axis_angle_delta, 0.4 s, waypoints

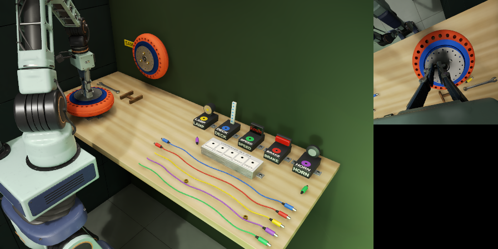R 377 335 995, 0 1 -100, 13 99 1, 12. Base. Camera -281 -752 1621, 65 53 -55, 64 -77 1

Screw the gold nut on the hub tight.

position: 0.1 -0.1 0.1; rotation: 0.00 -0.01 -1.00 27.9; gripper: 0.0
base: 0.0 0.0 0.0
